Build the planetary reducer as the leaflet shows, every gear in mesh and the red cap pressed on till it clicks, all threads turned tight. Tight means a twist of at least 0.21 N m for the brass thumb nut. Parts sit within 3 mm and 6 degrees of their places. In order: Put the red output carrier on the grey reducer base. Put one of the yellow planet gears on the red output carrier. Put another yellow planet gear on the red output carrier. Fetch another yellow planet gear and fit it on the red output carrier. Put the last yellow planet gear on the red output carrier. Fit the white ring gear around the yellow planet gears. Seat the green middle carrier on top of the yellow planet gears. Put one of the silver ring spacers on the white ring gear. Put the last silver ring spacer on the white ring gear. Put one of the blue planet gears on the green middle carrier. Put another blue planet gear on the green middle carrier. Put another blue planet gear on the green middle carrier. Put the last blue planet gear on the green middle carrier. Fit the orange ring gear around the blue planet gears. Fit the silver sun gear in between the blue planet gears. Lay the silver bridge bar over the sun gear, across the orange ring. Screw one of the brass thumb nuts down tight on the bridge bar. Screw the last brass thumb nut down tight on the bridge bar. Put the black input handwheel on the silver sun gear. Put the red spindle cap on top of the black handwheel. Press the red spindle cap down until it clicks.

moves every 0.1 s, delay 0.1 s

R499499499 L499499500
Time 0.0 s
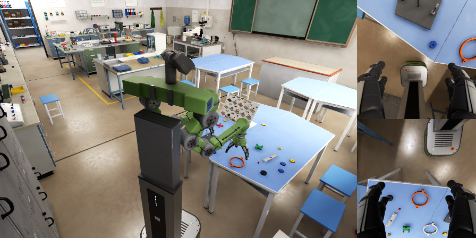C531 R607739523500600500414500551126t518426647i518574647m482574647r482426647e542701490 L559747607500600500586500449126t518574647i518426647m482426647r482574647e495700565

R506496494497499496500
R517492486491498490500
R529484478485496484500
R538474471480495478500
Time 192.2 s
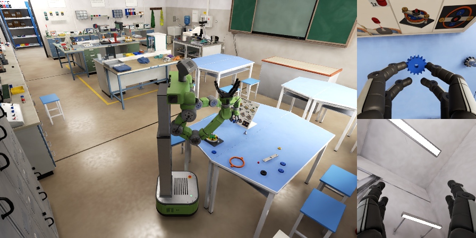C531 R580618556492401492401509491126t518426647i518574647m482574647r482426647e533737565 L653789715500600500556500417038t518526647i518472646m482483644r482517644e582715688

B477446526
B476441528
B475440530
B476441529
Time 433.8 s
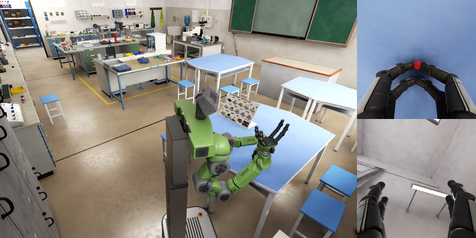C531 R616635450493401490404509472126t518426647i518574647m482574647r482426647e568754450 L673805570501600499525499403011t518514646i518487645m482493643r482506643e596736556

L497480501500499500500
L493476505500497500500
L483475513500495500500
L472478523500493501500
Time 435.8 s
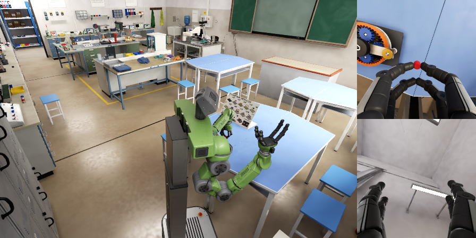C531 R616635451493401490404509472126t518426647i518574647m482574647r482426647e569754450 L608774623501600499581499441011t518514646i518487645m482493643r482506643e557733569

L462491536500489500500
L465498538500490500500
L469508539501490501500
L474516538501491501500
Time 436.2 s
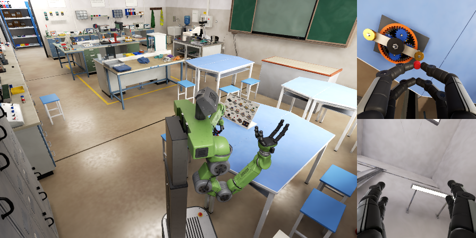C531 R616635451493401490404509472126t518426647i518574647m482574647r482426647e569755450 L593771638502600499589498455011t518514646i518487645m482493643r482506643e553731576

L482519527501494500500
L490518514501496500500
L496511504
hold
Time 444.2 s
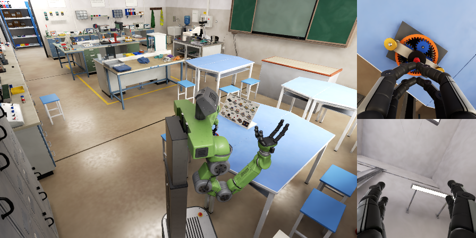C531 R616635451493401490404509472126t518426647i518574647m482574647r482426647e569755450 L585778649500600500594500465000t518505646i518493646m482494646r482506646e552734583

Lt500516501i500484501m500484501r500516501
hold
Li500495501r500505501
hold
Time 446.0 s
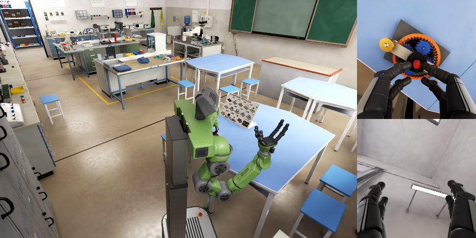C531 R616635451493401490404509472126t518426647i518574647m482574647r482426647e569755450 L585782650500600500594500465019t518518646i518483647m482482646r482518647e552737582

Lt500496500m500504500r500496500
Lt500498499i500505498m500503499r500496498
Lt500493497i500513494m500511496r500489495
Lt500487494i500521490m500518492r500482491
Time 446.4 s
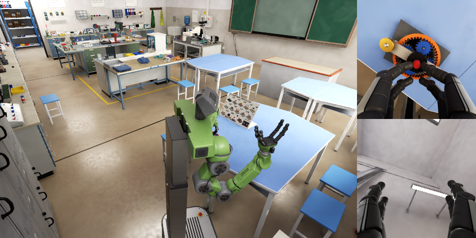C531 R616635451493401490404509472126t518426647i518574647m482574647r482426647e569755450 L585782650500600500594500465013t518515646i518486647m482486646r482512646e552737582

Lt500486493i500522489m500518491r500483491
Lt500487494m500512494r500488494
Lt500486494i500522490m500512494r500488495
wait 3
Lt500487495i500521491m500511495r500489495
Lt500488495i500520491m500510495r500490495
Lm500509496r500491496
L500498499t500489496i500518493m500508497r500493497
Lt500490496i500517493m500507497r500494497
Lt500491496i500516493m500506497
L499498499t500493497i500514494m500504498r500497499
L499497499t500494497i500512495m500503499r500498499
L499495499m500502499
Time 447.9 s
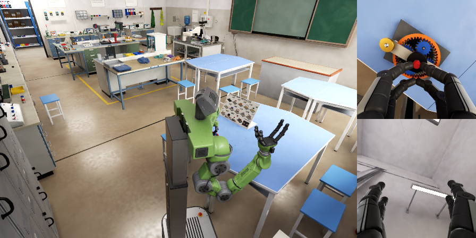C531 R616635451493401490404509472126t518426647i518574647m482574647r482426647e569755450 L585782650500600500594500465011t518513646i518487647m482493643r482505643e552737582

L500494499r500498499
L500494499t500492497i500513495m500503499r500497499
Li500514494m500505498r500496498
Lt500499500i500506498m500501500r500500501
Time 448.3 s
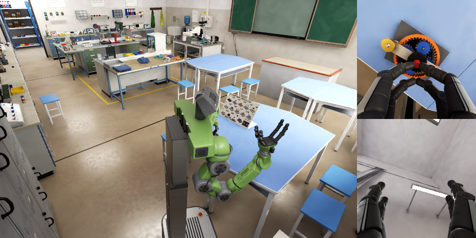C531 R616635451493401490404509472126t518426647i518574647m482574647r482426647e569755450 L585781650500600500594500465005t518510644i518490646m482492644r482506643e552736582

L500500498
hold
Lt500502501m500500499
Lt500507502i500497500m500494501r500506501
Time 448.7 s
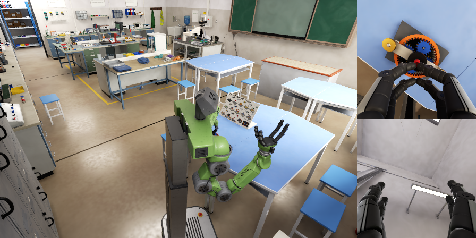C531 R616635451493401490404509472126t518426647i518574647m482574647r482426647e569755450 L585780650500600500594500465001t518508644i518491645m482492644r482507644e552736582

Lt500517502i500485501m500483502r500517502
Lt500522502i500477502m500477503r500525502
Lt500517501i500479501m500481502r500521501
hold
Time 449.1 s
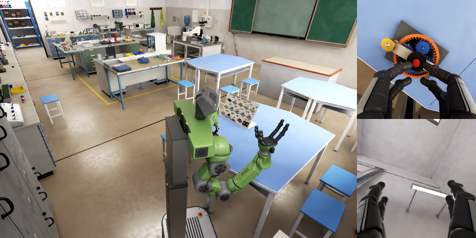C531 R616635451493401490404509472126t518426647i518574647m482574647r482426647e569755450 L586781649500600500594500465029t518524646i518479646m482478646r482521646e552736582

Li500495500m500495500r500505500
hold
hold
L499494499
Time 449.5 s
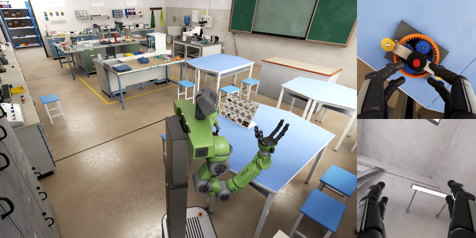C531 R616635451493401490404509472126t518426647i518574647m482574647r482426647e569755450 L585781649500600500594500465050t518533647i518467647m482467647r482533647e552736582

L499489499
L499483499
L499478499
L499473499
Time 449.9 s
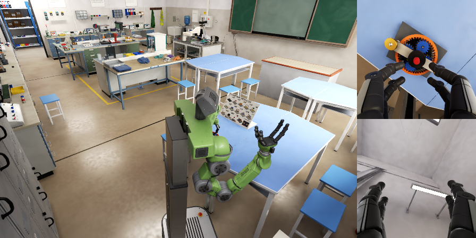C531 R616635451493401490404509472126t518426647i518574647m482574647r482426647e569755450 L585776649500600500594500465050t518533647i518467647m482467647r482533647e552734583

L500472499
L500475499
L500479499
L499488499
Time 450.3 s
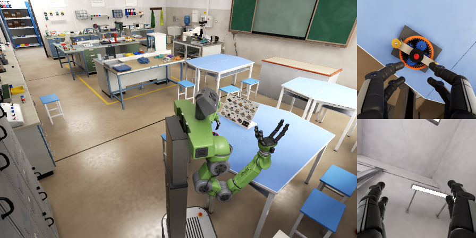C531 R616635451493401490404509472126t518426647i518574647m482574647r482426647e569755450 L585765649500600500594500465050t518533647i518467647m482467647r482533647e553727583

hold
hold
hold
hold
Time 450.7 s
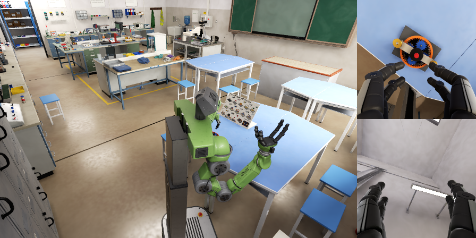C531 R616635451493401490404509472126t518426647i518574647m482574647r482426647e569755450 L585763649500600500594500465050t518533647i518467647m482467647r482533647e553724584

hold
L499499499
hold
hold
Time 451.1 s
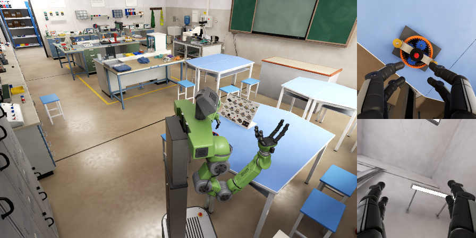C531 R616635451493401490404509472126t518426647i518574647m482574647r482426647e569755450 L585763649500600500594500465050t518533647i518467647m482467647r482533647e553724584

hold
hold
hold
hold
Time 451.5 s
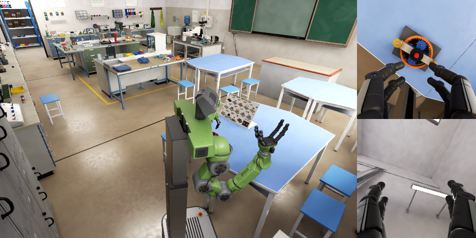C531 R616635451493401490404509472126t518426647i518574647m482574647r482426647e569755450 L585763649500600500594500465050t518533647i518467647m482467647r482533647e553724584

done
